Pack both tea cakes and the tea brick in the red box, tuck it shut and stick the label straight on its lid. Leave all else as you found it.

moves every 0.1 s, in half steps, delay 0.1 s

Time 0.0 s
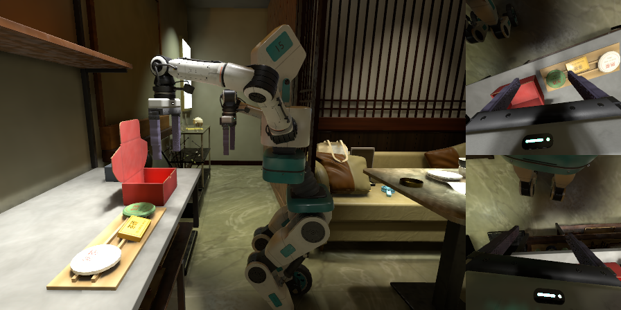C512 R499563557500600500480500402128e503507631 L450545451500600500480500402128e521490432

hold
R500496500 L500496500
R500486500e500486500 L500486500e500486500
R500474500e500472500 L500474500e500472500
R500462500e500462500 L500462500e500462500
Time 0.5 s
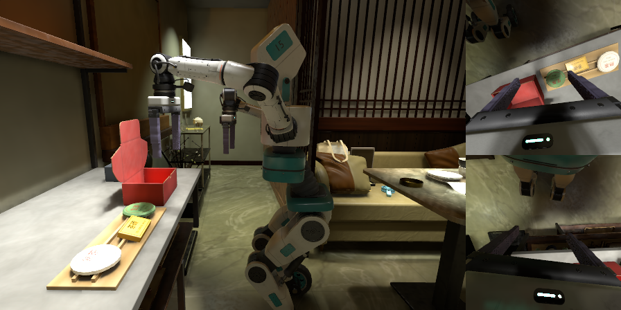C512 R499561557500600500479500402128e503505631 L450542451500600500480500402128e521489432

R500454500e500458500 L500452500e499458502
R500450500e501454498 L500450500e499454502
R500452500e501454498 L500452500e499454502
R500456500e500458500 L500456500e500458500
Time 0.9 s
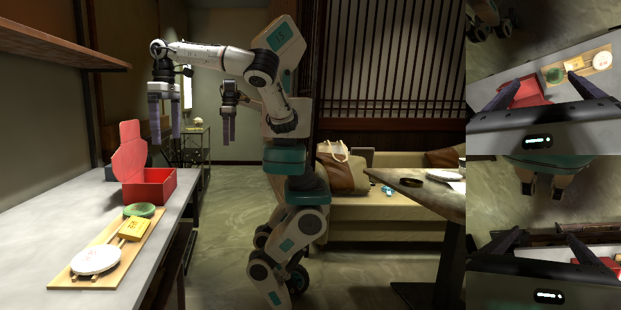C512 R499549557500600500479500402128e503494631 L450531451500600500480500402128e521477433

R500460500e500460500 L500460500e500460500
R500460500e500460500 L500462500e500460500
R500460500e500460500 L500460500e500460500
R500462500e500460500 L500460500e500460500
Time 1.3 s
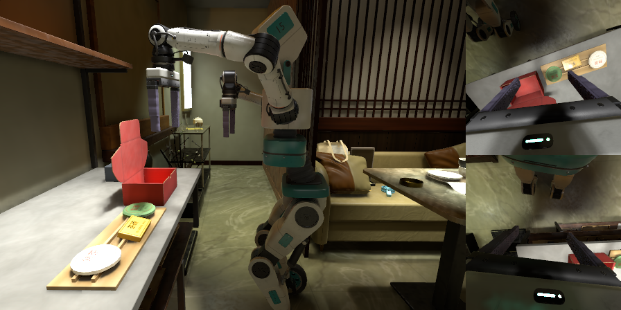C512 R499540557500600500480500402128e503485631 L450522451500600500480500402128e521468433

R500464500e500462500 L500464500e500460500
R500462500e500462500 L500464500e500462500
R500462500e500462500 L500464500e500464500
R500462500e500462500 L500462500e500464500
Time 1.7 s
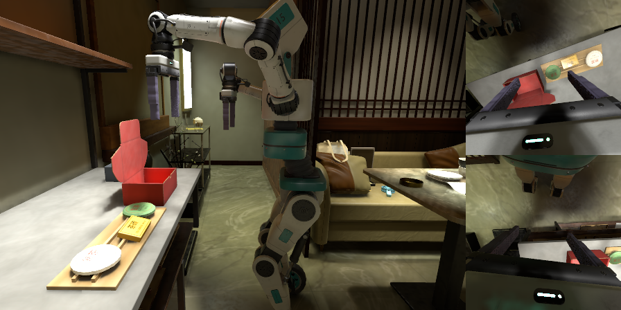C512 R499533557500600500480500402128e503478631 L450514451500600500480500402128e521462433

R500466500e500464500 L500466500e501464498
R500476500e497468501 L500474500e499466496
R500488500 L500488500
hold
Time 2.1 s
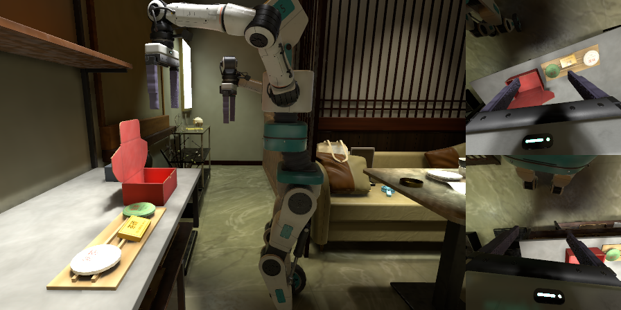C512 R499526557500600500480500402128e503470631 L450507451500600500480500402128e521454432

R500500500
hold
hold
hold
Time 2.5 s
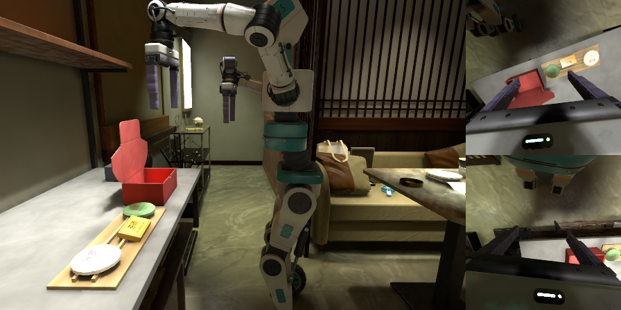C512 R499526557500600500479500402128e503470631 L450508451500600500480500402128e521454432

B500500503
B500500510
B499500519
B498500527
B498500536
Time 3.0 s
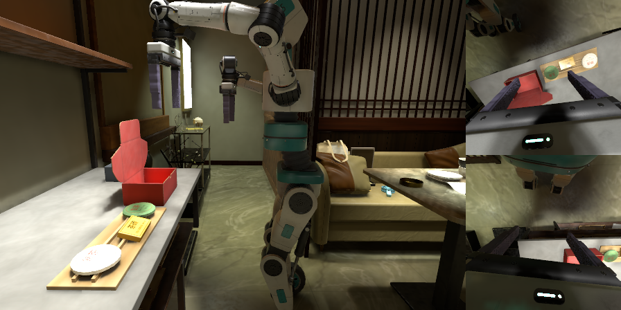C512 R499526554500600500483500401128e499470627 L454508447500600500484500401128e528454430

L501500498 B498500544
L501500498 B498500551
R501500498 B498500558
L503498499 B497500564
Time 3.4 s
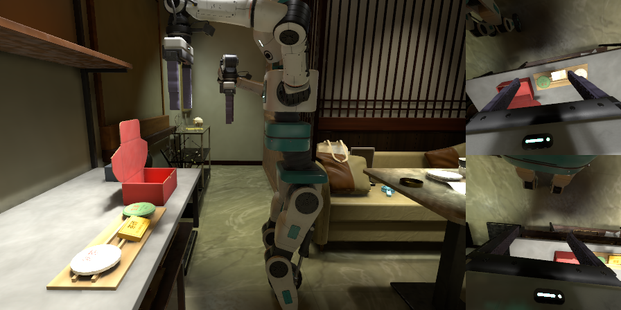C512 R499526545500600500495500400128e492470619 L468508433500600500496500400128e542454425

B497500569
L503500499 B497499573
B497499576
R500500500 B497500578
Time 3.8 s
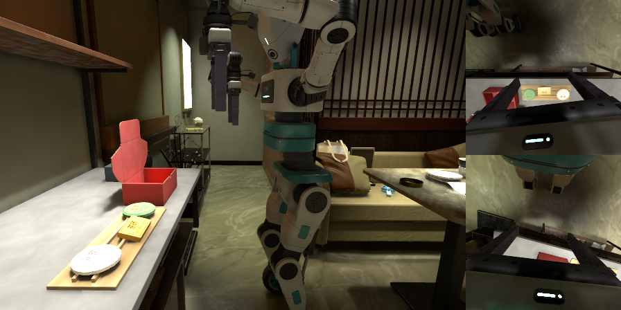C512 R503526529500600500516500401128e481470600 L497508413500600500517500401128e570454421

B496500580
B496500581
B496500580
B497500578
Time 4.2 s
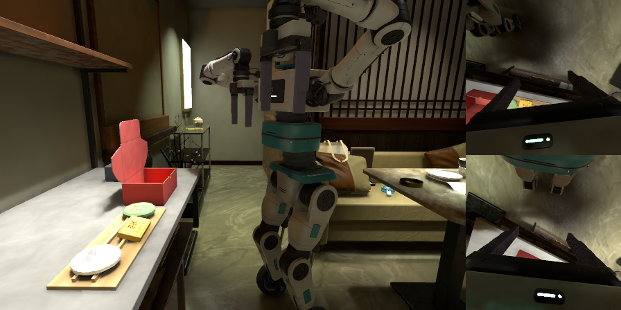C512 R514526510500600500543500410128e472470569 L539508396500600500543500410128e612454425

B497499575
B497499572
B497500567
B497500562
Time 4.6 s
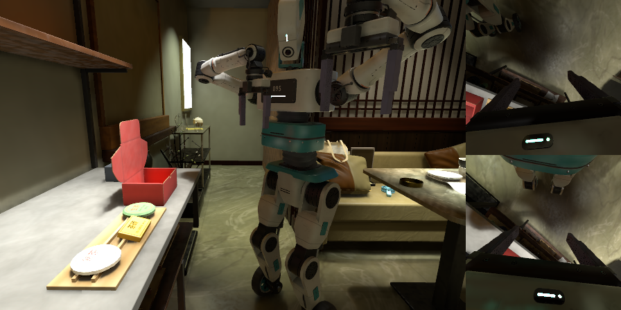C512 R524526499500600500560500420128e471470551 L572508392500600500560500420128e633454434

B498500556
B498500549
B498500542
L498500499 B498500534
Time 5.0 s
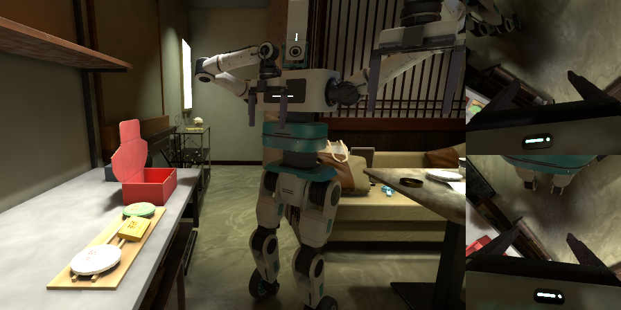C512 R535526490500600500573500432128e474470532 L601508394500600500573500432128e654454445

B499500526
R497500501 B500500517
L496500501 B500500508
B505500503
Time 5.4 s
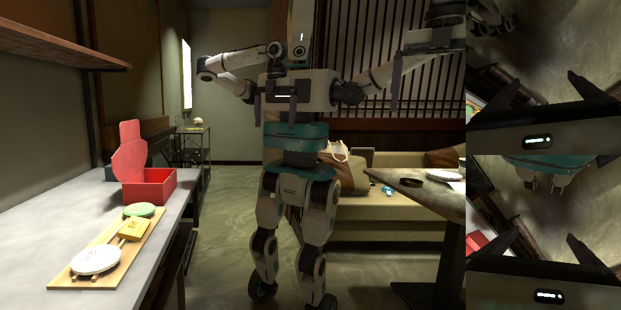C512 R541526487500600500579500438128e476470524 L614508397500600500579500438128e663454452

B516500504
B530500509
B542501513
B552501516
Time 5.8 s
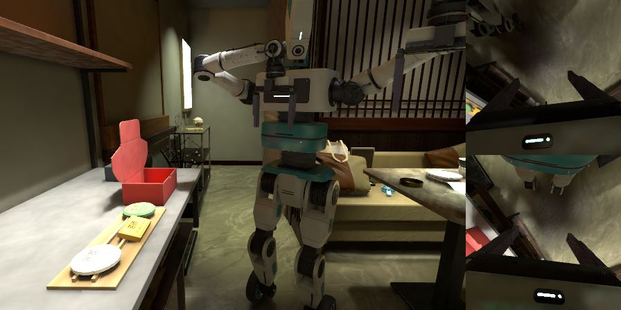C512 R538526482500600500580500440128e472470517 L612507393500600500580500440128e660454448

B558501518
B559501519
B557501519
B551501517
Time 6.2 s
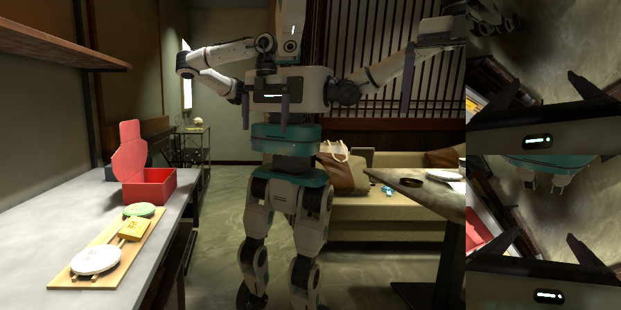C512 R527526459500600500583500444128e460470492 L606508374500600500583500444128e651454433

B542500513
B530500509
B517500506
B505500500
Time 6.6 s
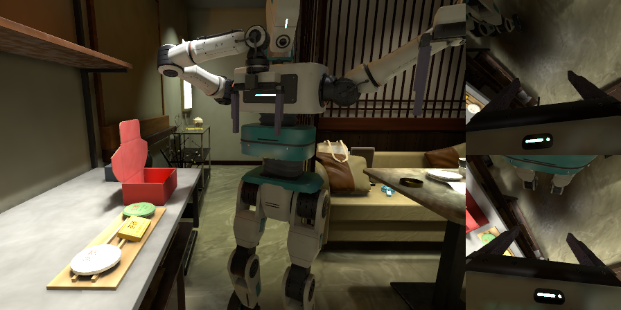C512 R519527441500600500585500447128e451470471 L602508360500600500585500448128e644454421

B499500492
B498500482
R498500499 B499500471
L497500497 B499500461
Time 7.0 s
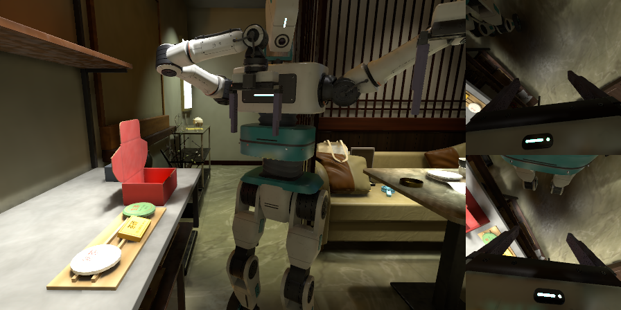C512 R517526442500600500583500445128e449470475 L597508358500600500583500445128e640454416

L496500499 B499500453
B499500446
R497500501 B499500439
L498500499 B498501433
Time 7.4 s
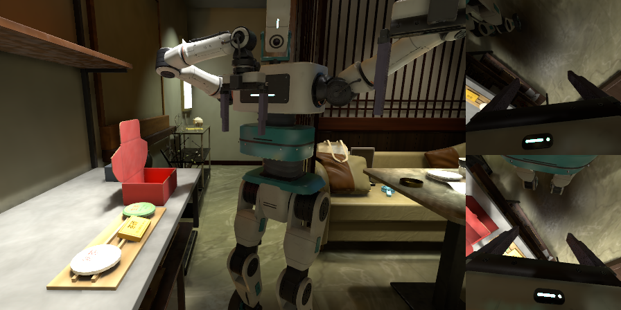C512 R508526448500600500575500434128e445470488 L576508354500600500576500435128e628453406

B498501428
B498500424
B498500422
B497500421
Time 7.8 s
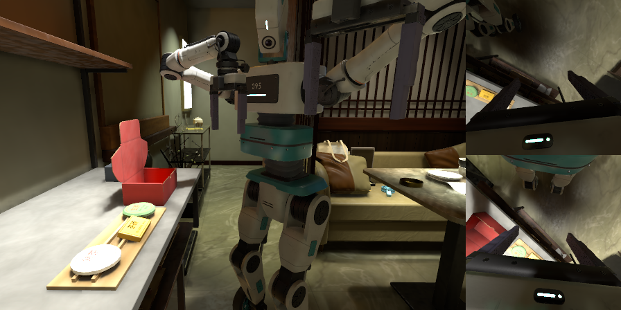C512 R496526459500600500559500420128e444470512 L542508352500600500560500420128e604453393

B497500421
B498500423
B498500427
B498500431
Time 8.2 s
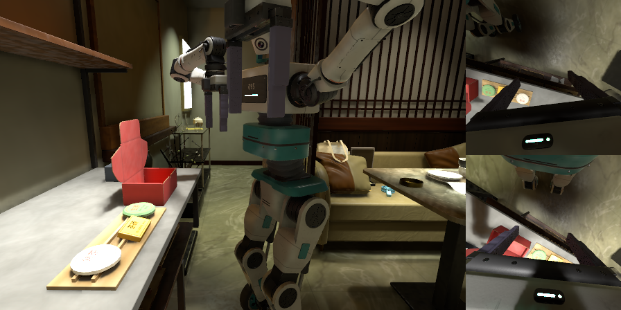C512 R486526475500600500538500408128e448470539 L505508360500600500538500408128e575453384

B498500436
B498500443
B499500451
B499500459
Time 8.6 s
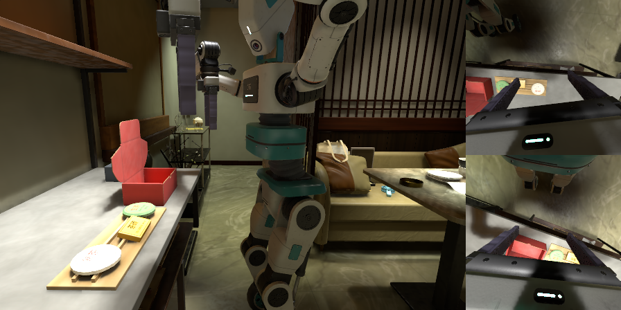C512 R481526489500600500519500402128e456470559 L477508373500600500519500402128e550453383

R501500498 L501500498 B499500468
B499500478
L503500499 B500500488
R501500498 L503500497
